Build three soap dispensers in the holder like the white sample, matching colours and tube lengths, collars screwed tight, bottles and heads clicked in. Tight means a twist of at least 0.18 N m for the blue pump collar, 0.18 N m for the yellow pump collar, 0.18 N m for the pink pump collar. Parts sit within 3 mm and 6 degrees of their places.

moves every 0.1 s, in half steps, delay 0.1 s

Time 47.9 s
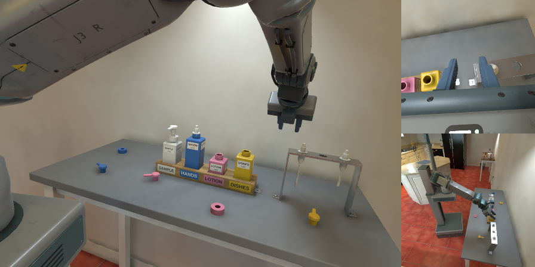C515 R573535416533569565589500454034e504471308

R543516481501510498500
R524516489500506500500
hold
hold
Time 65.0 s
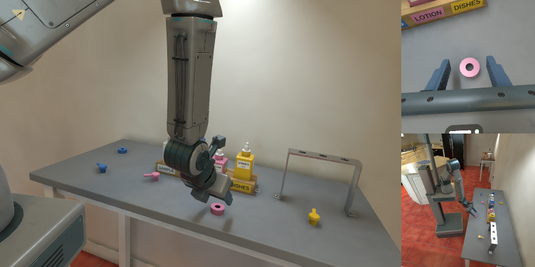C515 R519582391538570560585500447058e488456343

R505530504
R500514503
hold
hold
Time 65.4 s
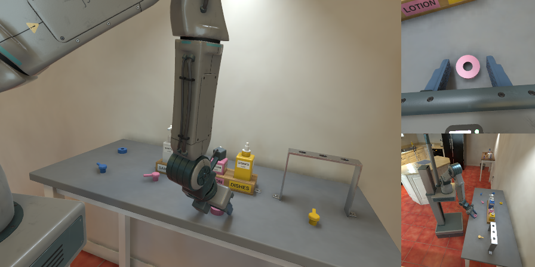C515 R520588392538570560585500447058e491459345

hold
R498500499500500500472
hold
R500500500
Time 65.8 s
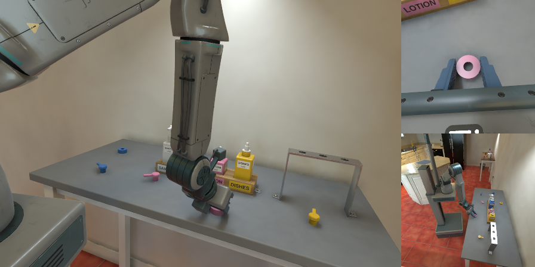C515 R520588392538570560585500447037e491459345

hold
R499486504500500500492
R500462510e480468484
R500440526500496500500
R499428543500490500500
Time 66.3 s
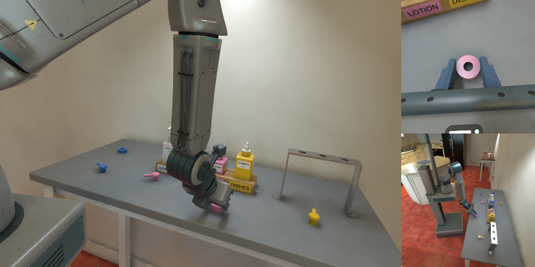C515 R520582394538570560585500447037e486453343

R498426563500488500500
R497430574500486500500
R497432580500486500500
R497434580500486500500
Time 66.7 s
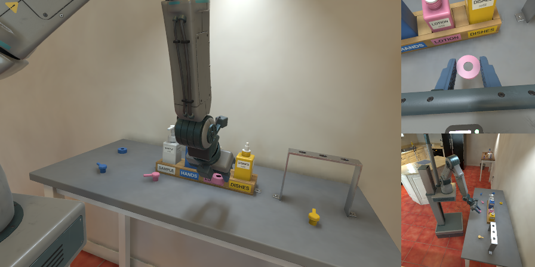C515 R520566408532570563589500455037e478445341

R497438577500488500500
R498446570502490501500
R498460557502492501500
R499478543501494498500
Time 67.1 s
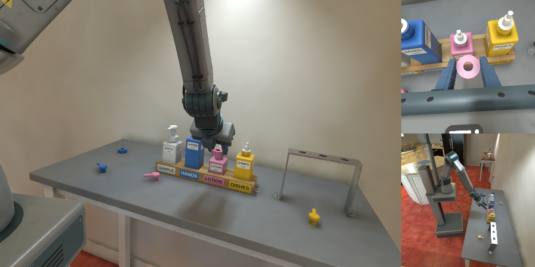C515 R519554424526571566593500463037e476443339

R499492527501496498500
R500498513
hold
hold
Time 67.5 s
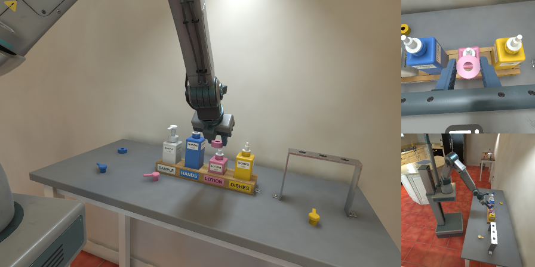C515 R519552429525570567594500465037e476443340

hold
R504504514
R510508529
R512510536e519520515
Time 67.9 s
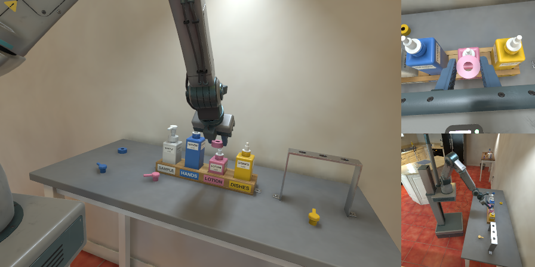C515 R519552431525570567594500465037e477445342

R512510533e516520515
R510512526e512518520
R508518525e510518523
R506522515e507516523
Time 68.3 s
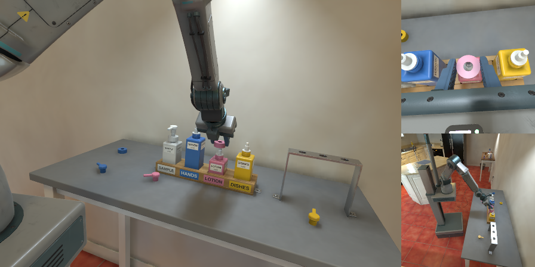C515 R522555437525570567594500465037e481449346

R503526505e505514519
R500524500e503512515
R500520500e502510514
R500516500e501508511
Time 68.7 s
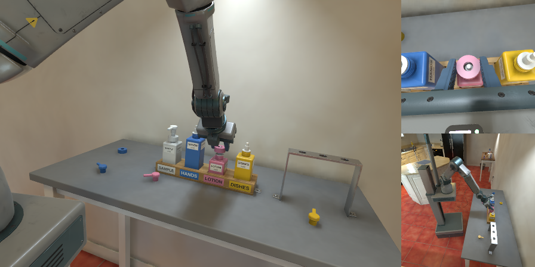C515 R522561439525570567594500465037e481452350

R500514500
R500514500
R500512500
R500508500
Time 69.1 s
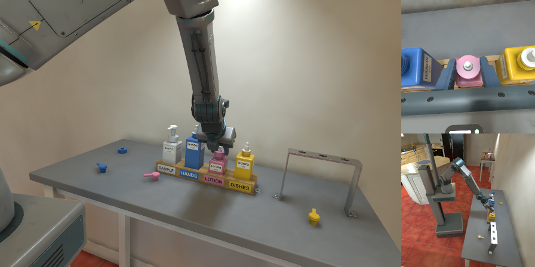C515 R522564439525570567594500465037e482453352

R500504500
hold
hold
R500500500
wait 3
R500500500500500500517
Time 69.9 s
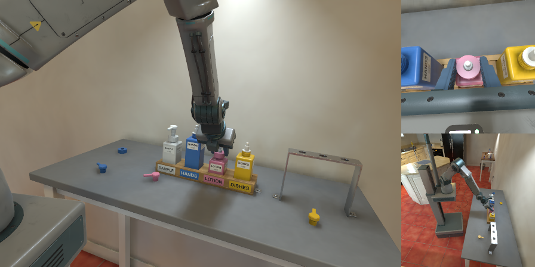C515 R522564439525570567594500465037e482453352

hold
hold
hold
R499502502496496502500
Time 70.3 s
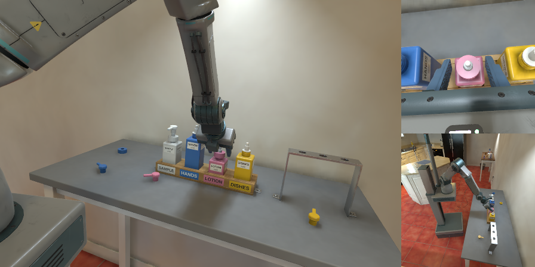C515 R522564439525570567594500465054e482453352

R496506502486486504500
R497506500479476506500
R500502497472468506500e593570410
R503496497468460505500e585584427
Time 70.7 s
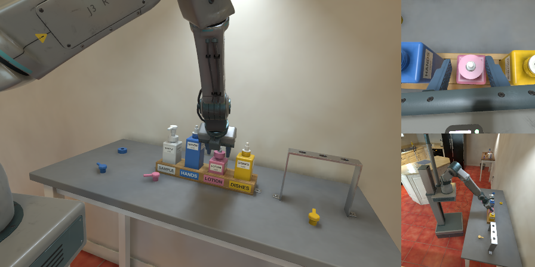C515 R521565439512580558598499480054e495462339

R498496499463450504500
R496500499463444501500
R497502497464438497500
R495502496465434492500
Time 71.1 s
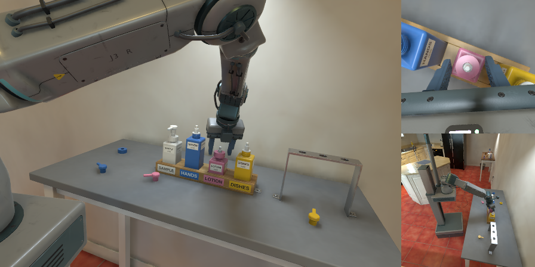C515 R522565438493593535598499521054e505478338

R497504495468428489500
R498502496471420485500
R501502496478414482500
R501502498485408483500
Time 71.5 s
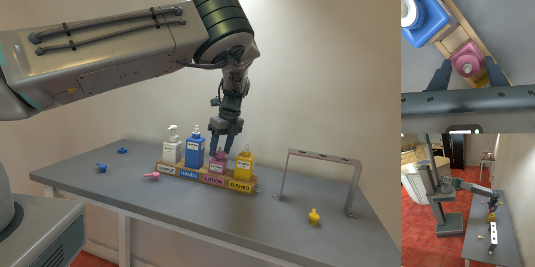C515 R521565437491599510570499572054e503485349

R501502498490402484500
R501500498494398488500
R501500498498398490500
R500502500501398493500
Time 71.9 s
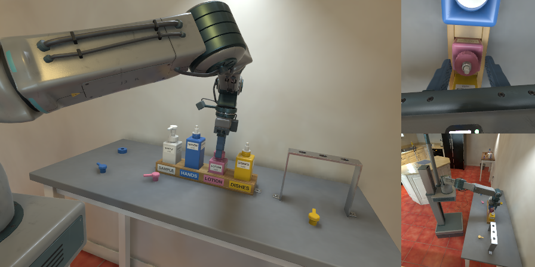C515 R521566437498600500502500600054e503488353

R500500500501396496500
R500500500501398498500
R500500500500406500500
R500500500500420500500
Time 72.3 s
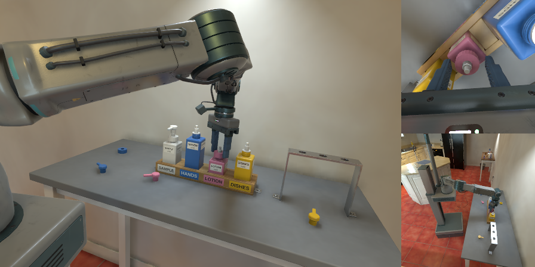C515 R521566437500600500434500575054e504491352

R500500500500436500500
R498500499500456500500
R500500500500478500500
hold
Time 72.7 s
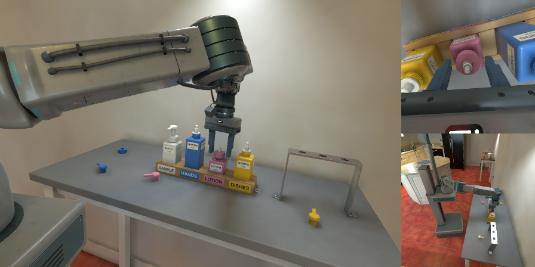C515 R522566437500600500412500548054e505492352

hold
R500500500500502500476
hold
R500500500500500500500
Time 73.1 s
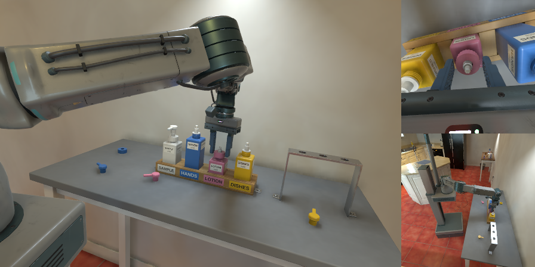C515 R522566437500600500412500548037e505492352

hold
R500500500500502500500
R500500500500520500492
R500500500500546500500
R501500498500572500500
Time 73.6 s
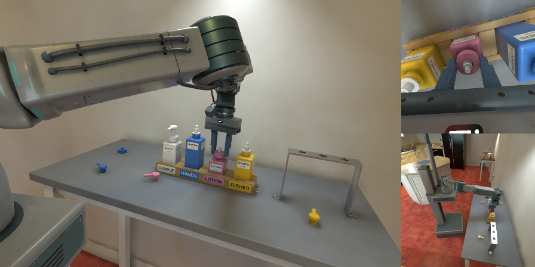C515 R522566437500600500418500557037e505491352

R501500498500592500500
R501500498500600500500
R501500498500602500500
R501500496498604499500
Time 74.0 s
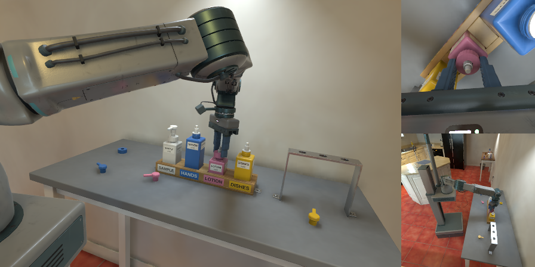C515 R522566437500600500472500596037e503488353

R501500496498604499500
R501500496498602499500
R500500497498602499500
R498500496498604499500
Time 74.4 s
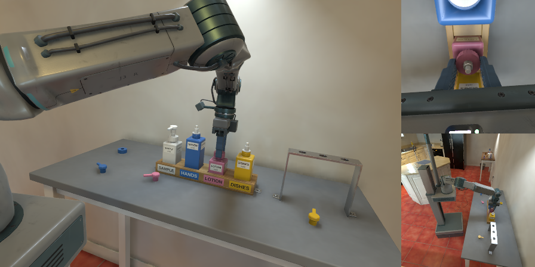C515 R522566437500600501547499588037e501483354

R498502496497604500500
R498502496497602500500
R498502496497602500500
R498502496497604500500
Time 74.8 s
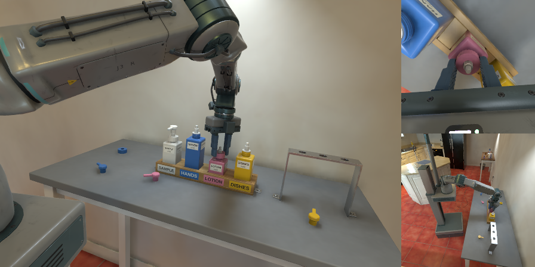C515 R522566436500600501595499531037e498479356

R498502496497604500500
R498502496497602500500
R497502495497602500500
R497502495497604500500
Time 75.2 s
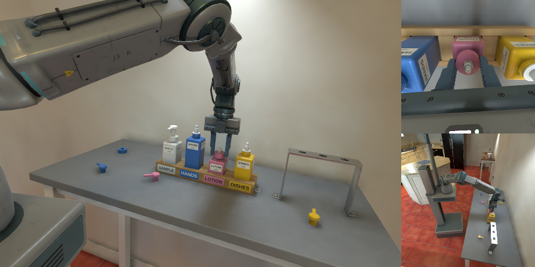C515 R521566436500600501590500456037e494475358

R498502496497604500500
R498502496497604500500
R498502496497604500500e487492510
R498502496497602500500e495498506
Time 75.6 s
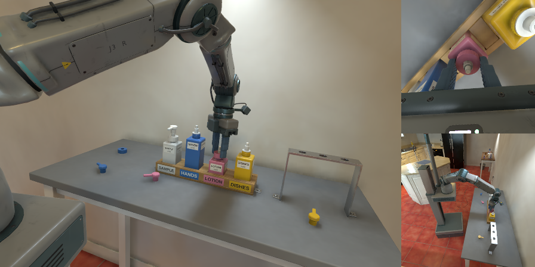C515 R521566437500600501533500405037e491472361

R497502497497602500500e500502500
R498502496497604500500e500502503
R500502497497604500500e502504501
R500502497497602500500e502504501
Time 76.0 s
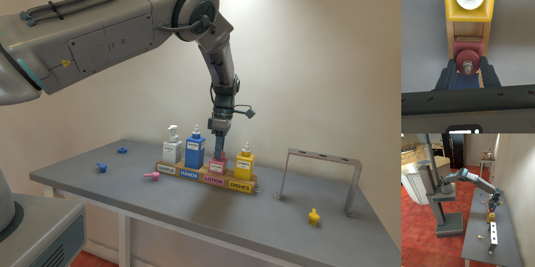C515 R521566437500600501457501410037e490472362

R500502497497602500500e499502502
R500502497497604500500
R500504497497602500500
R500504497497588500500
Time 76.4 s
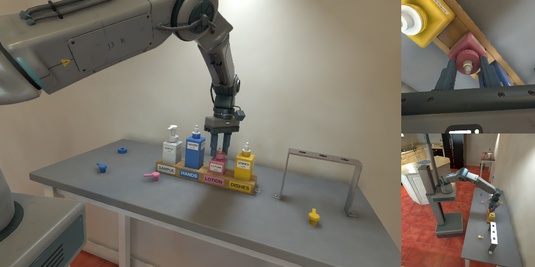C515 R521566438500600501406501465037e488471364

R501504496497572500500
R500502497497544500500
hold
R498502496499502502500
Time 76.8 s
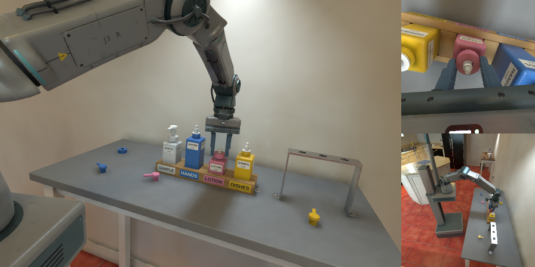C515 R521566438501600501400501508037e486470366

hold
R500500500500500500500
hold
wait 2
R500500500500500500510
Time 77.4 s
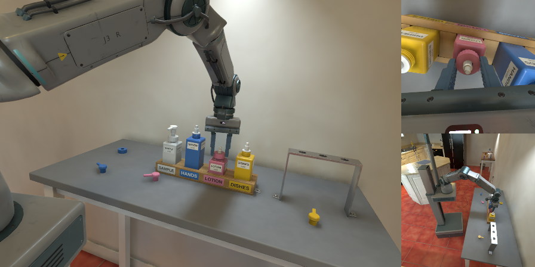C515 R521566438501600501400501509037e486470366

hold
R500500500500498500500
R498500499499482502500
R498502496499458502500
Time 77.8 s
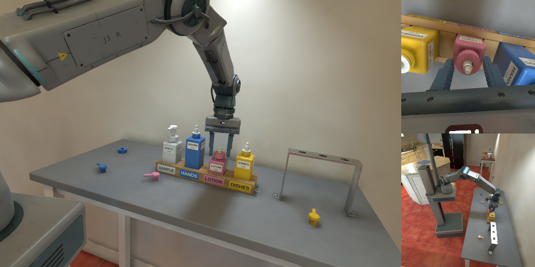C515 R521566438501600500400501507047e487470365

R500502497500432500500
R498502499502412501500
R499500502500400503500
R500500500502396501500
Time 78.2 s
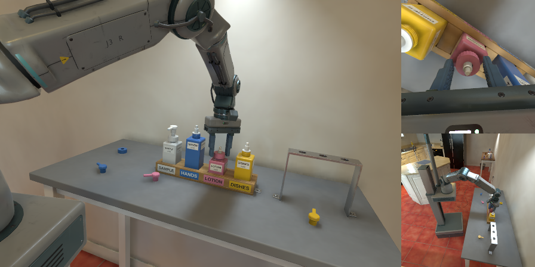C515 R521567437500600500411500454047e490472363

R500500500502396501500
R500500500500398500500
R502498501500398500500
R500500500502396501500
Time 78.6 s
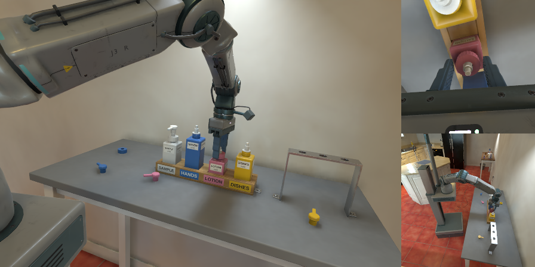C515 R521567437500600500469500405047e494476360

R500500500502396501500
R500500500502396501500
R500500500500398500500
R500498500501398498500
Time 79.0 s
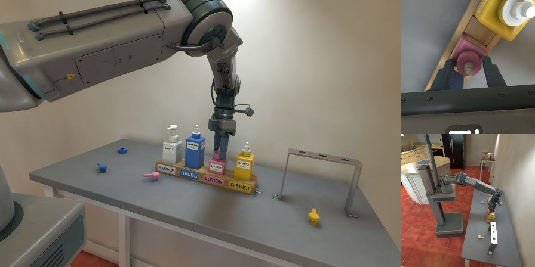C515 R521567437500600500545500411047e498479357

R500500500502396501500
R500500500502396501500
R499500502502396501500
R498500499500396500500
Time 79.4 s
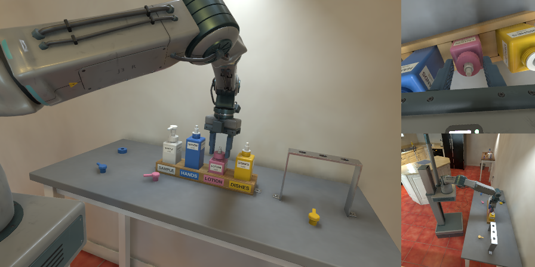C515 R521567437500600500595500468047e501483355

R500500500500398500500
R500500500500398500500
R500500500500396500500
R500498500502396501500e513524490
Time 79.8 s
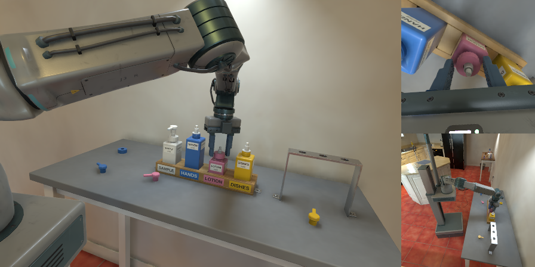C515 R521567437500600500590500543047e503487353

R500500500500408503500
R500500500500426500500
R500500500500452500500
R500500500500478500500
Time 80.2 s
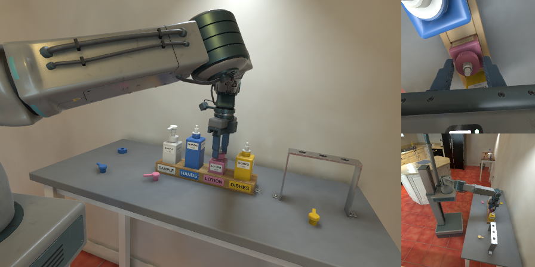C515 R521567437500600500548500588047e504490352

hold
hold
R499498502500502500483
hold
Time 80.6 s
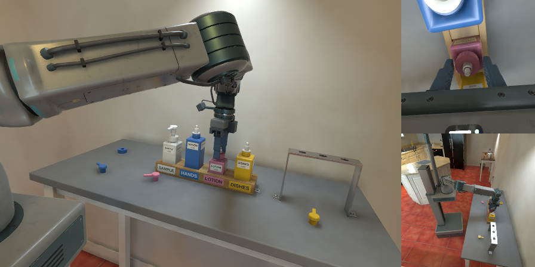C515 R521567437500600500543500590047e504490352

R500500500
hold
hold
R502500501500516500492
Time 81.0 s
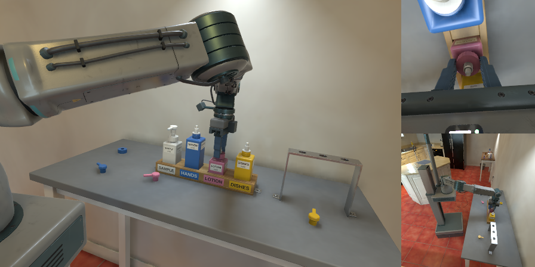C515 R521567437500600500544500590037e504490352

R502500501500542500500
R502500501501570498500
R503500500501592498500
R501500498500604500500
